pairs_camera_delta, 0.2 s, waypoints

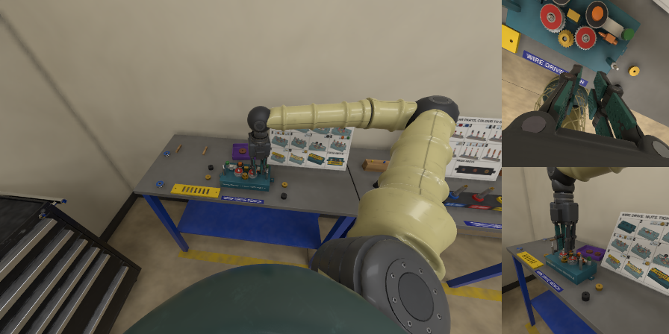R 31 5 765, 0 71 71, 100 -5 5, 21. Base. Head -35 45. Camera 703, 0 -71 -71

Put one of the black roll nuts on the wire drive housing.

position x=+47 y=+10 z=-11 rotation rx=+0.0 ry=-4.7 rz=-5.3 grip=+23 | base forward=+0 left=+0 turn_left=+0.0 | head pan=+0.3 tilt=+0.0
